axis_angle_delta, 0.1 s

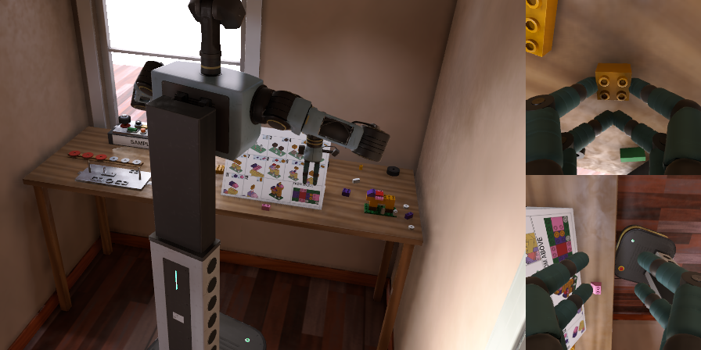R 333 -251 1002, 0 0 -100, -95 -32 0, 46, tips 19 -31 131, 19 31 131, -19 31 131, -19 -30 131. L 487 333 830, 11 10 -99, -70 72 0, 25, tips 18 20 130, 19 -21 130, -19 -5 126, -19 5 126. Base. Camera -1135 -782 1904, 77 38 -50, 47 -88 5

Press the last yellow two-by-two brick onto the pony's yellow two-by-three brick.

right position: 0.0 0.0 0.0; gripper: 4.6; thumb: 0.0 0.0 0.0; index: 0.0 0.0 0.0; middle: 0.0 0.0 0.0; ring: 0.0 0.0 0.0
left position: 0.0 0.1 3.8; gripper: 1.0; thumb: 0.0 -2.6 -1.1; index: 0.0 4.0 -2.3; middle: 0.0 2.3 -1.5; ring: 0.0 -2.3 -1.5
base: 0.0 0.0 0.0
